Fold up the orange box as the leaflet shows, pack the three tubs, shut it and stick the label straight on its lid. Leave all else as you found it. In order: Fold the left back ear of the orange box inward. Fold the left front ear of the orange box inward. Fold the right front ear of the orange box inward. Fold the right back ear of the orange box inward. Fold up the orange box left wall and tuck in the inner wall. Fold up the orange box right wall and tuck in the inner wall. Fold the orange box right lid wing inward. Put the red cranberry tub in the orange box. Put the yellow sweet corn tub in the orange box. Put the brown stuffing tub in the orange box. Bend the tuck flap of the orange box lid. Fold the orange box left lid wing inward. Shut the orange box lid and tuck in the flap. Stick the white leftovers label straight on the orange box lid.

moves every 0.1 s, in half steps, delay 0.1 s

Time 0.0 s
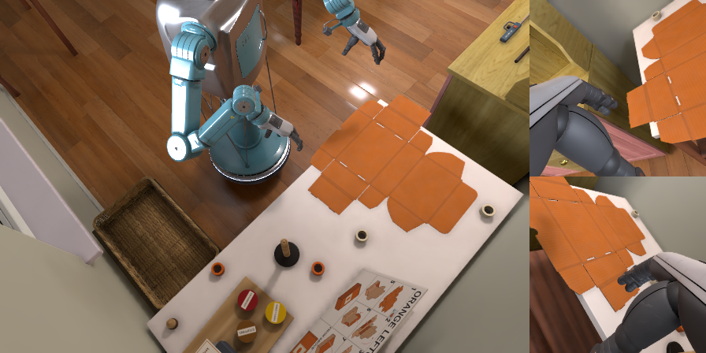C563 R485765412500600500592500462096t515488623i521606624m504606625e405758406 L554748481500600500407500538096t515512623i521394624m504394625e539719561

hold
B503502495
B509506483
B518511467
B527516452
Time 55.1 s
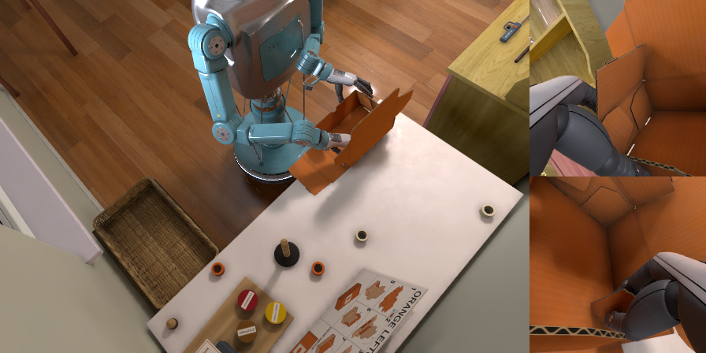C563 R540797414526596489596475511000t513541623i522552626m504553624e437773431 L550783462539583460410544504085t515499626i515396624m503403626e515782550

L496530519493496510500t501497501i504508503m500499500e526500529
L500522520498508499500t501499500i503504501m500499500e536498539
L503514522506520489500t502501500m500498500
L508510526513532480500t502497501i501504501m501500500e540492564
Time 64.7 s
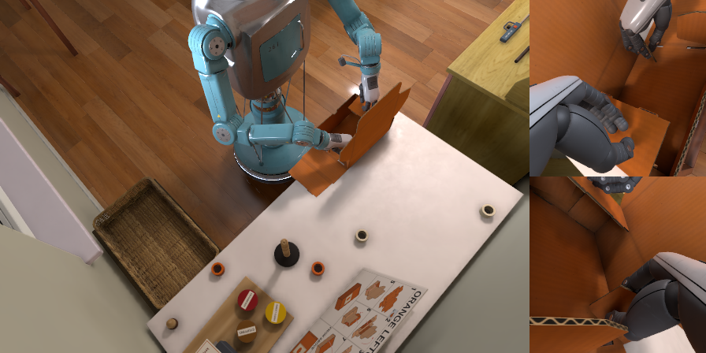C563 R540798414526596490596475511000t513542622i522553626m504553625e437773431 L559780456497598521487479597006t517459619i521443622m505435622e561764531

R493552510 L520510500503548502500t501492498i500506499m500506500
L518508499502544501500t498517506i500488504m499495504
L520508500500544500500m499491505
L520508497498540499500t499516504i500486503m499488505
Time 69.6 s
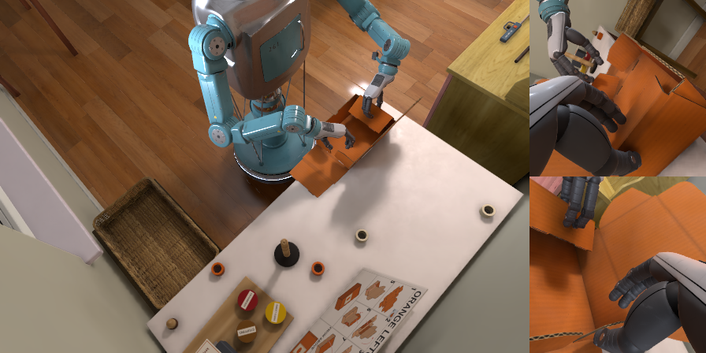C563 R531779415523597489596476487040t515519624i521574626m504574625e435774432 L567785452513594469570513570038t515480625i521426626m504427625e565764547

R486498519512564501500
R487500520512564501500e526518552
R487500520512564501500e523504522 Li500503499
R489498519512564501500e524496498
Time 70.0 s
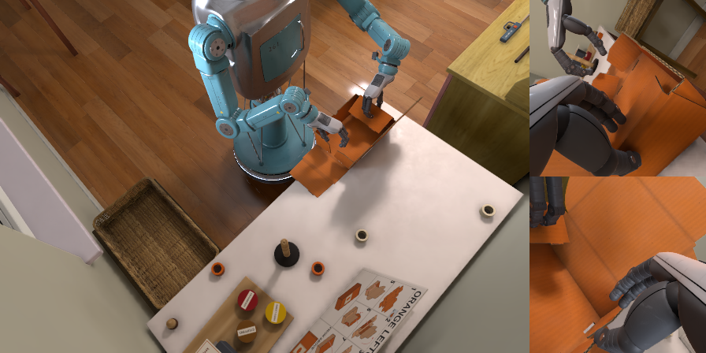C563 R528779420517598488580479443040t515520624i521574625m504574625e440777442 L567785452513594469570513570038t515480625i521426626m504427625e565764547

R488498516513564500500e533492489
R489500514510552500500e533496499 Lt502497500
R494500508504528501500
hold
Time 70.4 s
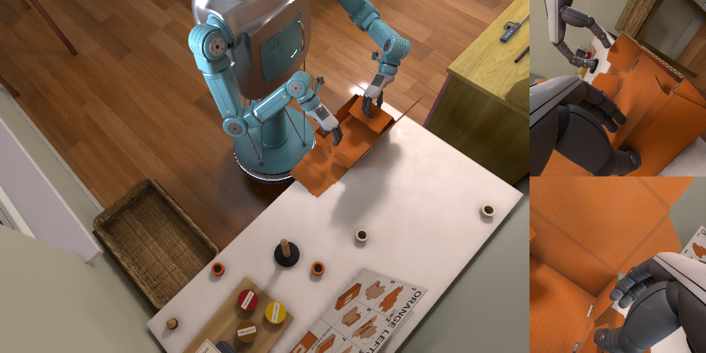C563 R526778423514599489556484419040t515520624i521574625m504574625e446777442 L567785451513594469570513570038t515480625i521426625m504427625e565764547

Lt502496499i500504500
hold
Ri500501500
Rt500494501i500508500m500503500
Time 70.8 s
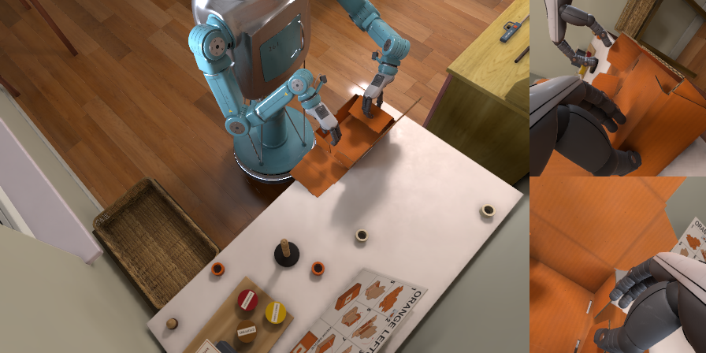C563 R525778423513599489555484418040t515520624i521574625m504574625e446777442 L567785451513594469570513570038t515480624i521426625m504427625e565764547

Rt499477500i500526497m500517499
Rt500458493i500541490m500531496 Li500504500
Rt500455485i500545483m500544487
Rt499468484m500539484
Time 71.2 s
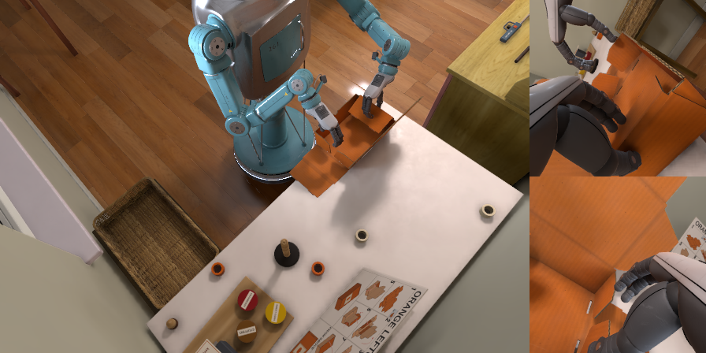C563 R525778423513599489555484418096t515481620i521615617m504606621e446777442 L567785451513594469570513570038t515480624i521427626m504427625e565764547

Rt499484488i500515490 Lt502496500i500505499
Rt501493493
hold
R501502498
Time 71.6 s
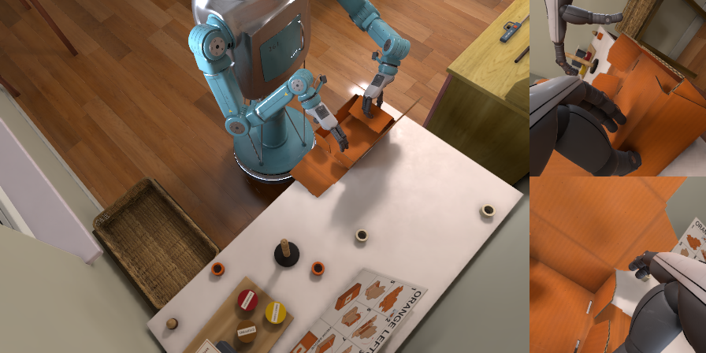C563 R525778423513599489555484418096t514464607i522629607m504629609e446777442 L567785451513594469570513570038t515480624i521427626m504427625e565764547

R502516497
R501532496500500503500
R499540494499500504500
R500540493499500504500
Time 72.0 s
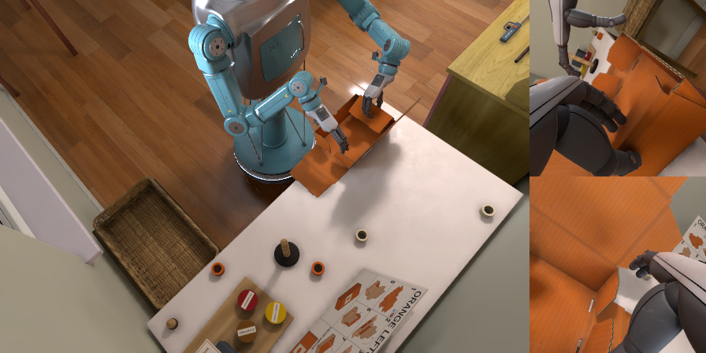C563 R525784422511599489555485418096t515464607i522630607m504630609e444777443 L567785451513594469570513570038t515480624i521427626m504427625e565764547

R501530496 Lt502495500
R501522498
R500518500
R501522498i500498502m500498502 Lt502495499
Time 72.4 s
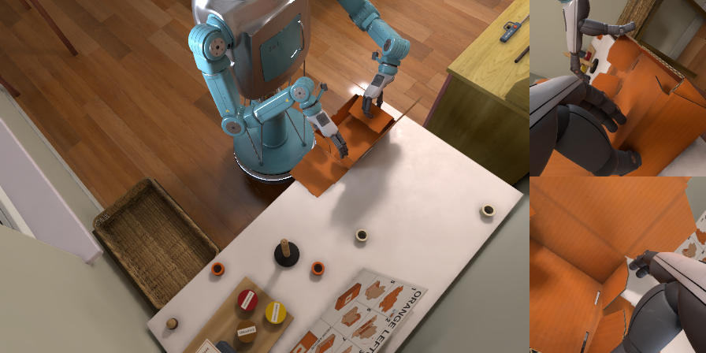C563 R525788422510599490556486418096t515463606i522630607m504630609e442778443 L567785452513594469570513570038t515480625i521427626m504427625e565764547

R502520497497500500500i500495505m500495504 Li499505499
R501516496m500495504
R501514496
Rt500505504i499497502m500500499
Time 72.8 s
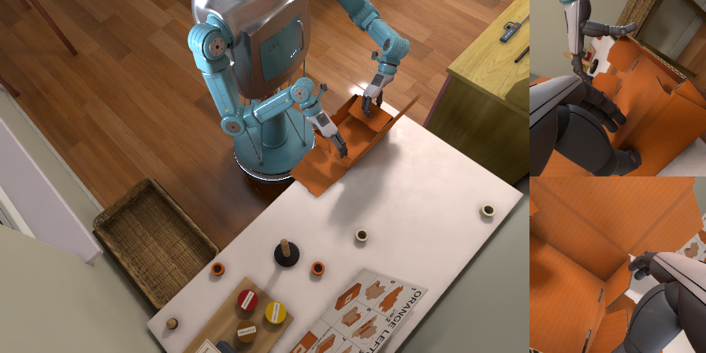C563 R525788422510599490556486418096t515463606i522628609m504625613e442778443 L567785452513594469570513570037t515479624i521427625m504427625e565764547

R500514497i499497501m500501499 Li500505499
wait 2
R501510496
R500506493
R500504493
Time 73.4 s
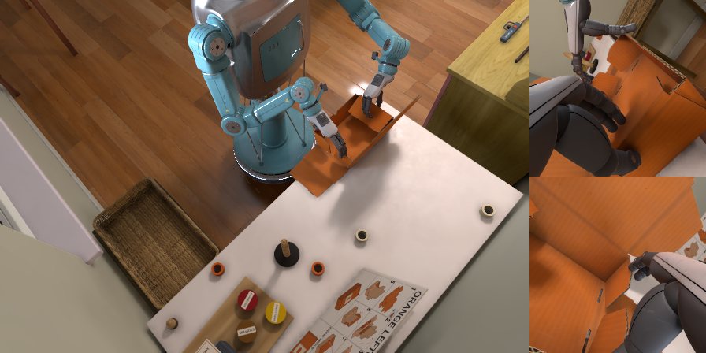C563 R525788422509599490556486418096t515464607i521628609m504626612e442778443 L567785452513594469570513570037t515479624i521427625m504427625e565764547

hold
R501504496
R500502497
Li501505499
hold
